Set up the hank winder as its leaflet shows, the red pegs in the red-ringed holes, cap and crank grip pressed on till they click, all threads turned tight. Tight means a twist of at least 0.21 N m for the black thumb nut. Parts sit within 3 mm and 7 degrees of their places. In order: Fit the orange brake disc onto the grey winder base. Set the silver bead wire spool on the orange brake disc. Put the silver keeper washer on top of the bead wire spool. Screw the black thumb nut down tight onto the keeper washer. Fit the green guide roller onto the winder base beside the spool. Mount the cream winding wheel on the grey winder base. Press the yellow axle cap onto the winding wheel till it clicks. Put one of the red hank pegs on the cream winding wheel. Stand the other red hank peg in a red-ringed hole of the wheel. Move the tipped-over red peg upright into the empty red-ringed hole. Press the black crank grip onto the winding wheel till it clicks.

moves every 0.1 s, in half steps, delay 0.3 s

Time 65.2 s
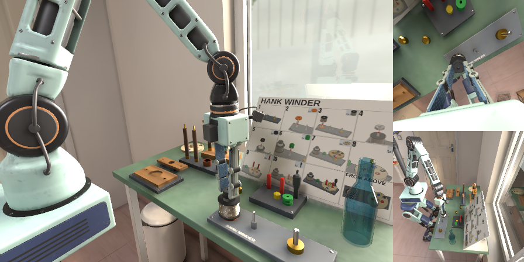C515 R511569370500600500537500407029e451435371

R501502496499614501500
R501502496499612501500
R500502494497610500500
R500502494497612500500
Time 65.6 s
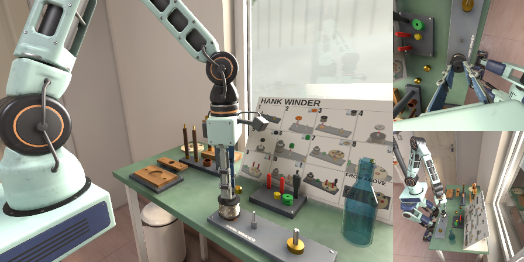C515 R511569370500600501454500411029e450437378

R500502494497612500500
R500502494499614501500e494530556
R499502493499614501500
R499504493497612500500
